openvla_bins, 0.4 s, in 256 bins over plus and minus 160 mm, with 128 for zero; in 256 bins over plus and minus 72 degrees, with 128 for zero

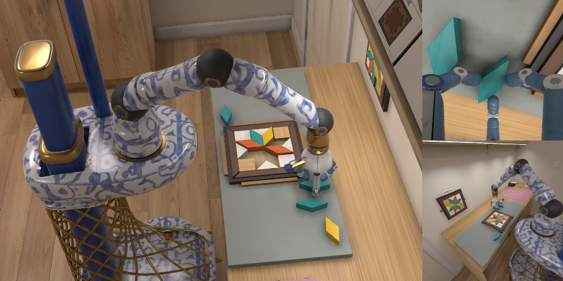R 303 126 1807, 7 70 71, 9 -72 69, 36, tips 0 -27 134, 23 14 134, -22 14 134. Base. Camera 2230, -7 -70 -71

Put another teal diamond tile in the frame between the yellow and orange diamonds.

128 126 125 128 128 128 37 128 129 127 126 126 126 129 126 126 128 128 128
